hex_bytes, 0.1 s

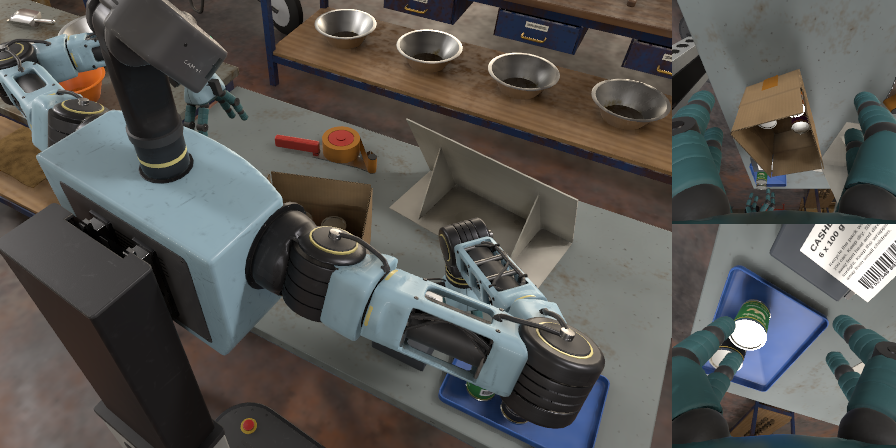R 223 893 588, 12 99 0, -4 1 100, 80, tips 18 -48 131, 19 48 131, -19 48 131, -19 -48 131. L -266 756 991, 18 98 -11, 51 0 86, 112, tips 19 66 131, 19 -66 131, -19 -66 131, -19 67 131. Base. Camera 1839, -1 73 68, 100 1 0

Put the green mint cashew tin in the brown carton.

7607718A081E7DD90748280080080080080080080080080080080080080080080080080080000F800800800800800800800800800800800800800800800
